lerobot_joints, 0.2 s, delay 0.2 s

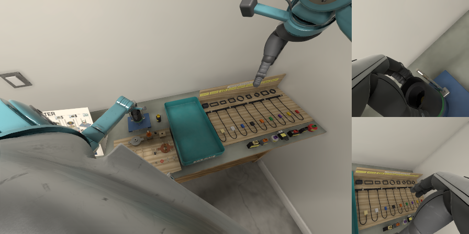R joints 90 5 -63 95 51 -112 73, 459 22 577, 0 0 -100, 100 0 0, 96, tips 15 -12 123, 21 106 124, 4 106 125. L joints 1 31 8 72 6 -50 44, 391 554 108, 1 0 -100, -66 -75 0, 55, tips 15 -11 124, 24 -81 126, 7 -81 125. Torso joints 593. Base. Camera 76 41 782, 51 33 -79, 55 -84 0
{"right_j1.pos": 89.7, "right_j2.pos": 4.8, "right_j3.pos": -62.6, "right_j4.pos": 94.5, "right_j5.pos": 51.3, "right_j6.pos": -111.5, "right_j7.pos": 72.8, "right_grip.pos": 100, "right_thumb_x.pos": 15.0, "right_thumb_y.pos": -12.0, "right_thumb_z.pos": 123.1, "right_index_x.pos": 21.2, "right_index_y.pos": 105.6, "right_index_z.pos": 124.3, "right_middle_x.pos": 4.0, "right_middle_y.pos": 106.3, "right_middle_z.pos": 125.3, "left_j1.pos": 1.1, "left_j2.pos": 30.6, "left_j3.pos": 8.2, "left_j4.pos": 72.5, "left_j5.pos": 5.9, "left_j6.pos": -49.7, "left_j7.pos": 43.7, "left_grip.pos": 57, "left_thumb_x.pos": 15.2, "left_thumb_y.pos": -11.0, "left_thumb_z.pos": 124.4, "left_index_x.pos": 24.0, "left_index_y.pos": -80.8, "left_index_z.pos": 125.6, "left_middle_x.pos": 6.6, "left_middle_y.pos": -80.8, "left_middle_z.pos": 125.3, "t1.pos": 592.6, "forward.pos": 0.0, "left.pos": 0.0, "turn_left.pos": 0.0}

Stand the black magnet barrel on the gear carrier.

{"right_j1.pos": 89.7, "right_j2.pos": 4.8, "right_j3.pos": -62.6, "right_j4.pos": 94.6, "right_j5.pos": 51.3, "right_j6.pos": -111.5, "right_j7.pos": 72.8, "right_grip.pos": 100, "right_thumb_x.pos": 15.0, "right_thumb_y.pos": -12.0, "right_thumb_z.pos": 123.1, "right_index_x.pos": 21.2, "right_index_y.pos": 105.6, "right_index_z.pos": 124.3, "right_middle_x.pos": 4.0, "right_middle_y.pos": 106.3, "right_middle_z.pos": 125.3, "left_j1.pos": 1.1, "left_j2.pos": 30.7, "left_j3.pos": 8.3, "left_j4.pos": 72.9, "left_j5.pos": 6.1, "left_j6.pos": -50.1, "left_j7.pos": 43.7, "left_grip.pos": 61, "left_thumb_x.pos": 15.0, "left_thumb_y.pos": -8.6, "left_thumb_z.pos": 124.5, "left_index_x.pos": 24.2, "left_index_y.pos": -83.5, "left_index_z.pos": 125.7, "left_middle_x.pos": 6.6, "left_middle_y.pos": -83.5, "left_middle_z.pos": 125.6, "t1.pos": 592.6, "forward.pos": 0.0, "left.pos": -0.2, "turn_left.pos": 0.0}
